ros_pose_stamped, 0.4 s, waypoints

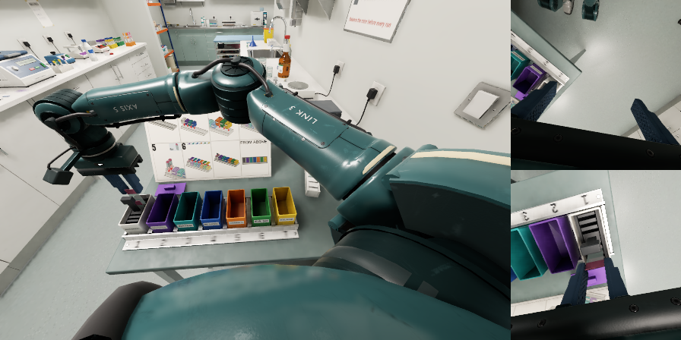R 511 61 125, 0 0 -100, 51 86 0, 25. L 345 233 282, 0 0 -100, 0 100 0, 110. Base. Head -34 45. Camera 97 -46 469, 59 -40 -70, -57 -82 0
right_pose: {position: {x: 0.5106, y: 0.0609, z: 0.1251}, orientation: {x: -0.265, y: -0.964, z: 0.001, w: 0.001}}
right_gripper: {position: 0.0253}
left_pose: {position: {x: 0.3455, y: 0.2331, z: 0.2820}, orientation: {x: -0.001, y: 1.000, z: 0.000, w: 0.000}}
left_gripper: {position: 0.1100}
base: {forward: 0.0000, left: 0.0000, turn_left: 0.000}
head: {pan: -0.601, tilt: 0.778}

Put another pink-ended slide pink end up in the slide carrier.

right_pose: {position: {x: 0.5102, y: 0.0602, z: 0.1032}, orientation: {x: -0.265, y: -0.964, z: 0.001, w: 0.001}}
right_gripper: {position: 0.0223}
